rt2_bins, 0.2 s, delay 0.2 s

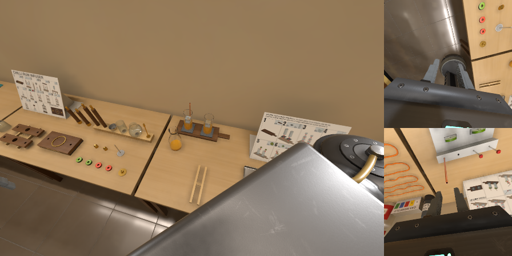R -174 -793 244, 24 -24 -94, 71 70 0, 30. L 505 394 383, 0 0 -100, 26 -96 0, 42. Base. Head -30 51. Camera 116 -38 836, 54 -31 -78, -50 -87 0

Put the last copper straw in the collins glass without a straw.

0 128 128 110 128 128 128 186 128 128 128 128 128 128 158 128 128 128 128 128
